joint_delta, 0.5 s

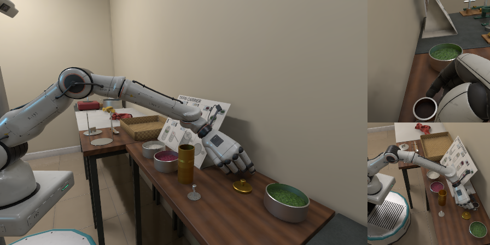R joints -10 44 69 -72 46 126, 933 41 817, 64 18 -75, 27 -96 0, 29, tips 21 33 177, 22 103 178, 9 62 106, -14 57 94, -30 56 85. Torso joints 306. Camera 668 -581 1145, 3 97 -24, 100 -3 3

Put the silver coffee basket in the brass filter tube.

R495479498508538477482t500508498i500492499m500500497r500500497l500500498
